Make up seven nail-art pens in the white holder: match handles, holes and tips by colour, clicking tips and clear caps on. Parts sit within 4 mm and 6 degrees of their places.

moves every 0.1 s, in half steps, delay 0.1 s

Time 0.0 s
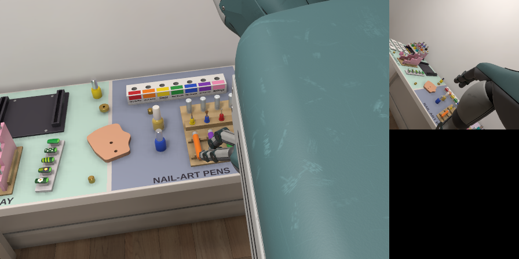C542 R508607337469588535449453572096t515488623i521606624m504606625e503511350

hold
Rm500498500
Ri498500500m500481499
Ri496500500m500456485
Ri495500500m501445462
Rm502459456
Ri498500500m502482469
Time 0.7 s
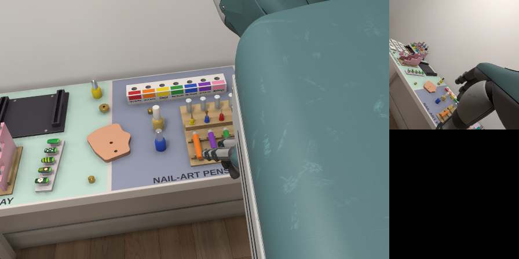C542 R508607337469588535449453572076t515488623i517605624m505553600e503511350

hold
Rm500498493
Rt500501500i499499500m500500495
R487500509498498497500t500511501i499489501
R466500521494494494500t500514501
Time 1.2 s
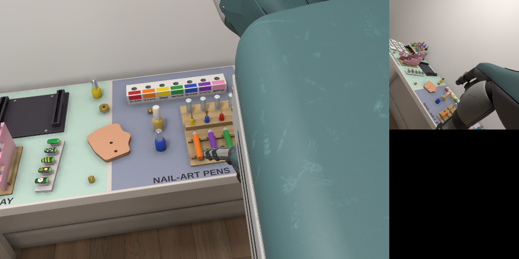C542 R507607337469589535448454572070t515489623i515604624m506543575e503511350

R436502534488488489500t500515501i500486501
R408502545484484484500t500513500i500487500
R393502548482482481500t500513500i500487500
R384502547481482479500t500512500i500489500
R380502540481482479500i501493500m500500499
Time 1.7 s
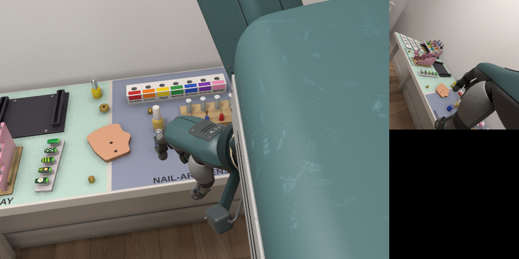C542 R486608347477595520435470569037t515511624i515582625m506544574e496488345

R378502534483482478500t501524496i502478496m500500497
R378502527484482480500t500501500i500496500m500499500
R379502521485484478500t501517496i502483496m500500499
R395502513488486482500t499490502i499510502m500500502
R420502506490488485500t499492501
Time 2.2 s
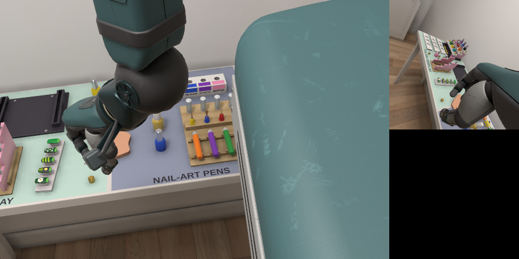C542 R455609355494600504421493561011t516528623i517564623m506543573e491472334

R452502501493494490500
R480500499t500495500
R497500499500500500500
hold
hold
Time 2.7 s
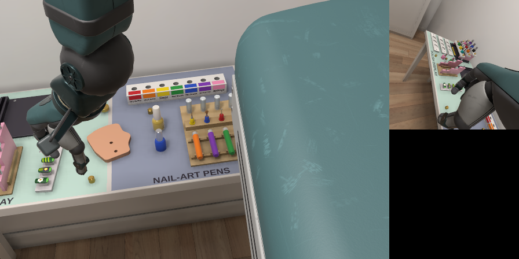C542 R446610355500600500418500557028t515517624i515576626m506544574e488471330

hold
hold
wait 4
R500498500e505500497
Re512502492
Re512502492
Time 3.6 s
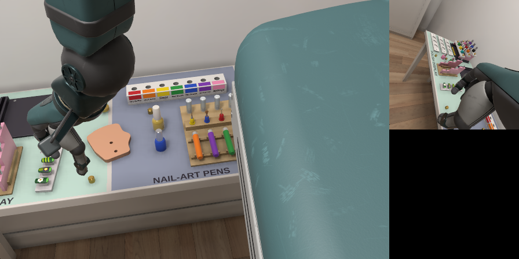C542 R446610355500600500418500557028t515517624i515577626m506544574e489471330

Re506500494
Re513506491
Re512504492
Re510500493
Re508504494
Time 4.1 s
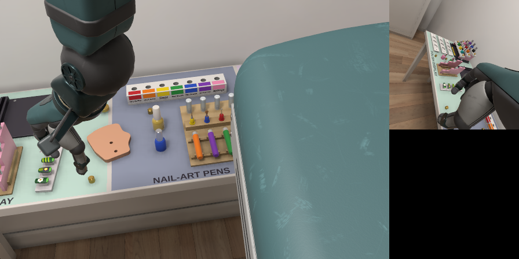C542 R446609355500600500418500557028t515517624i515577626m506544574e490471329

Re508504494
Re510504493
Re510504493
Re510504493
Re510504493
Re510504493
Re510504493
Re510504493
Re510504493
Re510502493
Re510504493
Re510504493
Re510504493
Re510504493
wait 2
B500500499
B501500493
B503500482
B506500468
R502500503 B508500455
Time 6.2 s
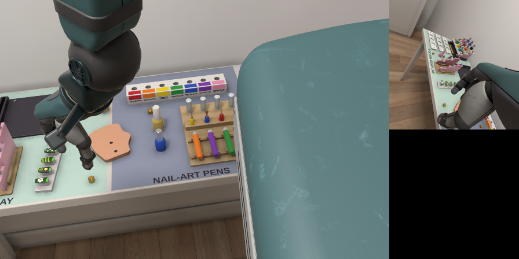C542 R449610359500600500420500560028t515517624i515577626m506544574e491471331

R502500503 B510500444
B511499436
B513499429
R503500501 B513499425
B514499423
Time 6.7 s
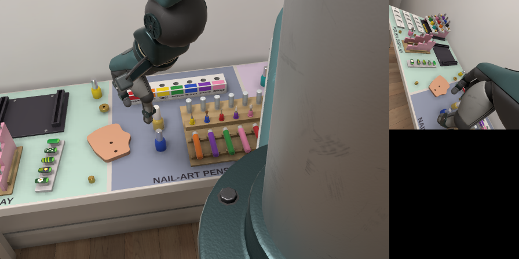C542 R473610387500600500436500577028t515517624i515577626m506544574e506471349

B514499423
B513499426
B512499432
B511499440
B509499450
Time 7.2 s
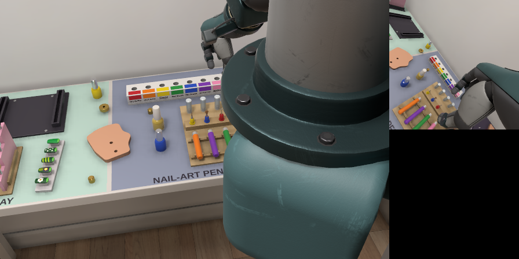C542 R509610412500600500459500591028t515517624i515577626m506544574e530471366

R500500500 B506500462
B504500474
R497498499 B503500487
R497498499 B505500497
B513500501
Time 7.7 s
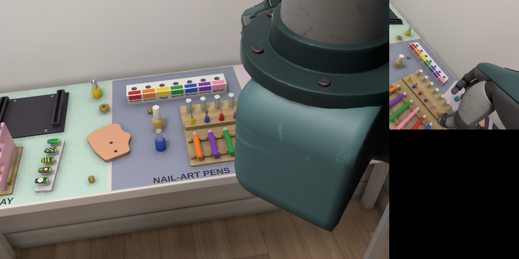C542 R524609419500600500468500595028t515517624i515577626m506544574e543472372

B526500501
B538500500
B548500500
B556500500
B562500500
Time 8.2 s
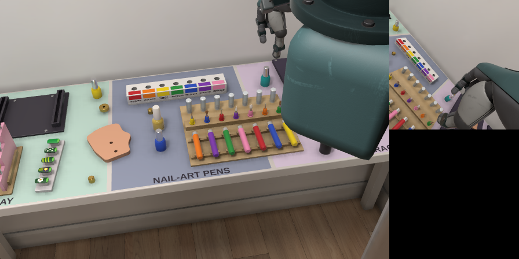C542 R534609434500600500468500595028t515517624i515577626m506544574e552471384

B565500500
B566500500
B564500500
R499500498 B559500500
B552500500
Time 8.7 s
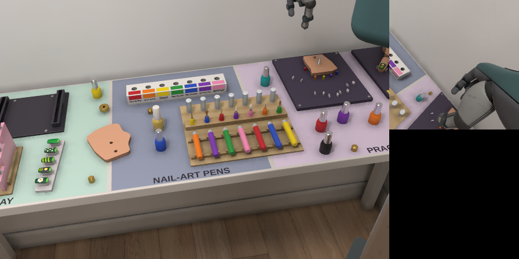C542 R554610462500600500468500595028t515517624i515577626m506544574e571471412

B544500500
B533500500
B521500500
hold
B503500505
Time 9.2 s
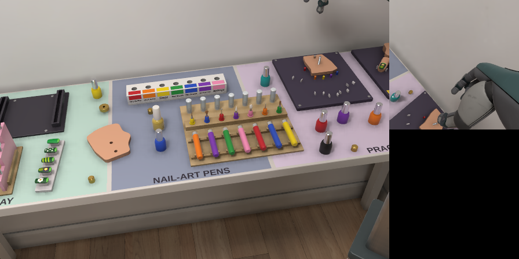C542 R564610477500600500468500595028t515517624i515577626m506544574e583472430

B503500515
B507500529
B510500540
R498500501 B513500550
B515501559
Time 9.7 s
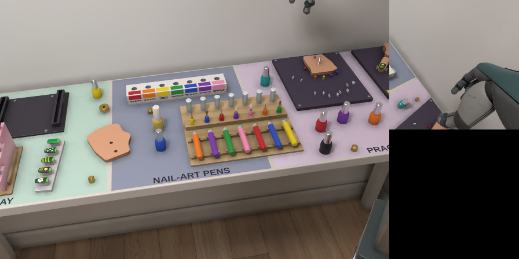C542 R553610476500600500460500592028t515517624i515577626m506544574e578472431

B517501567
R500500500 B519501572
R500500500500500500500 B520501576
B521501580
R499500498 B520501580
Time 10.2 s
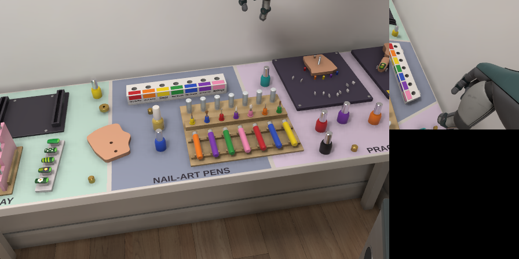C542 R525610467500600500438500578028t515517624i515577626m506544574e561471431

B520501579
B520501577
B519501573
B517501566
B515501558
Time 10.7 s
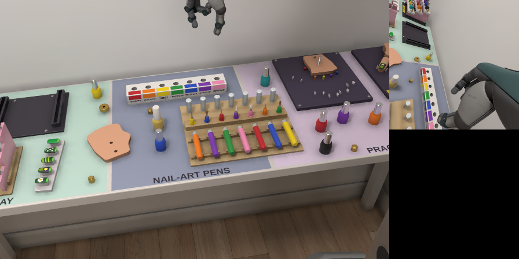C542 R498610451500600500418500558028t515517624i515577626m506544574e543471426

B512501548
B509501538
R503500501 B507500526
B504500514
R502500503
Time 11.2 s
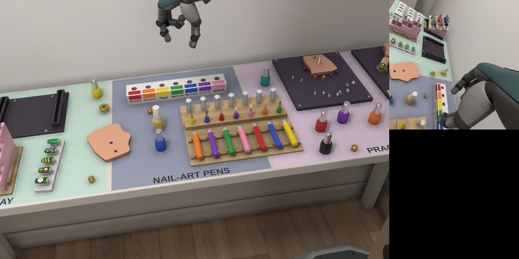C542 R486610439500600500411500545028t515517624i515577626m506544574e533472420

hold
hold
hold
hold
R500502500
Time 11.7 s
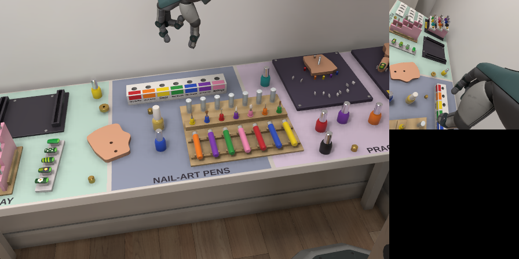C542 R486610439500600500411500545028t515517624i515577626m506544574e532472420

R500512500e500512500
R500524500e500526500
R500538500e500538500
R500548500e498548501
R502552499e498550501
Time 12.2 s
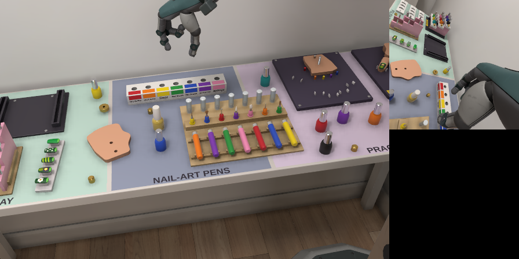C542 R486616440500600500411500545028t515517624i515577626m506544574e532477420

R502548499e498548501
R500544500e500544500
R500544500e500544500
R502544499e500544500
R502540499e500540500
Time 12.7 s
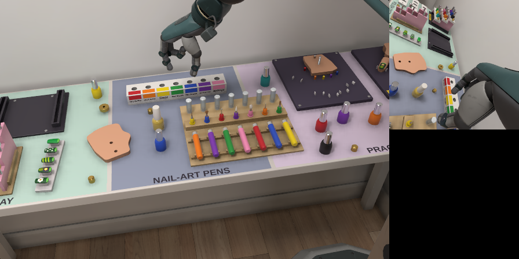C542 R486629439500600500411500545028t515517624i515577626m506544574e532490420

R500536500e500538500
R500538500e500538500
R500540500e500540500
R500540500e500540500
R501534502e502534499
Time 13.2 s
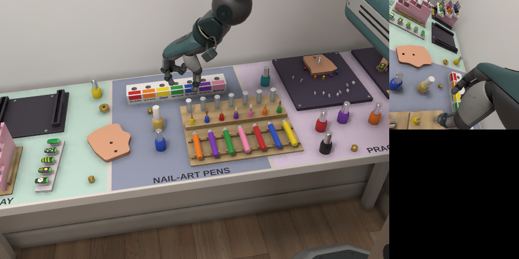C542 R486640439500600500411500545028t515517624i515577626m506544574e532500420

R501520502e506522498
hold
R500500500
hold
hold
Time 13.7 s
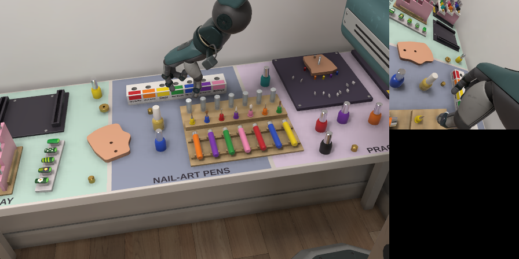C542 R486643439500600500411500545028t515517624i515577626m506544574e533505420

hold
R503496501491508497500t500509500i500491500
R507494500483520492500t500512500i500487500
R515494497473532489500t500512500
R524498496468540485500t501511498i501487497m500500499
